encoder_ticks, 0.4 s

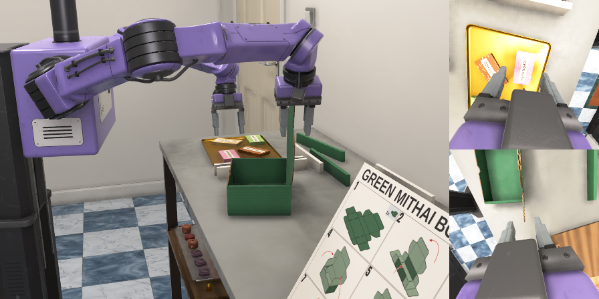R joints 117 42 64 82 -28 -90 -30, 575 -188 235, 1 31 -95, 100 -1 0, 43. L joints 126 78 41 104 -50 -81 -42, 463 375 94, 3 -26 -97, -99 -12 0, 73. Torso joints 757. Base. Camera 347 -1395 539, 5 96 -27, 100 -6 -3
3377,2527,2778,2982,1730,1020,1705,43,3484,2937,2510,3235,1484,1132,1572,73,757,0,0,2048

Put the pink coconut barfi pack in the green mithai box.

3377,2527,2778,2983,1730,1020,1705,43,3388,2892,2482,3202,1438,1282,1488,73,757,0,0,2048
